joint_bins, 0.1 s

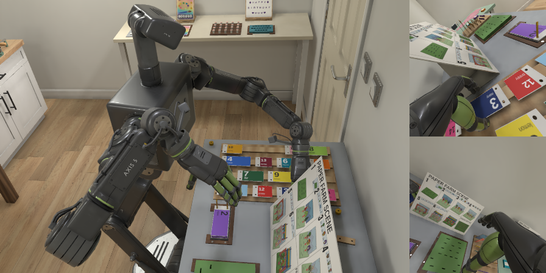R joints 120 87 -70 137 100 -99 51, 302 -308 420, 0 0 -100, 100 0 0, 96, tips 15 -12 123, 21 106 124, 4 106 125, -13 107 122, -28 104 102. L joints 50 37 -67 86 85 -56 -45, 478 97 39, 1 -1 -100, -17 98 -1, 65, tips 15 -6 125, 24 -86 126, 6 -87 126, -10 -40 66, -21 -39 60. Torso joints 475. Base. Camera 506 -874 1069, -27 73 -63, 95 30 -7

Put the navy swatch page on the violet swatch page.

128 128 128 128 128 128 128 255 128 128 128 128 128 128 128 128 128 128 128 128 128 128 128 126 127 128 126 128 129 126 174 128 128 128 128 128 128 128 128 128 128 128 128 128 128 128 128 128 128 128
